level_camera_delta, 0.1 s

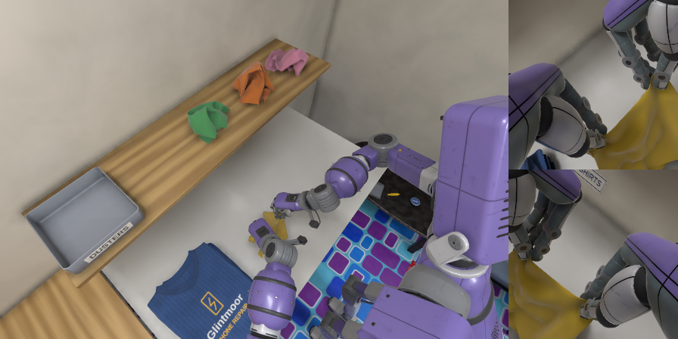R 94 911 406, -12 99 -3, -91 -10 40, 0, tips 16 40 125, 22 53 127, 6 53 125, -13 47 122. L 32 912 333, 1 99 12, 53 10 -84, 0, tips 15 -41 124, 22 -52 126, 2 -50 124, -12 -47 121. Base. Camera 1826, 0 83 56, 100 0 0

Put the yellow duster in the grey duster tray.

R493466498504500504500t505543474i496470484m499487493r500500500 L493466498504500504500t507457473i496529484m504511494r500500500 B500500500
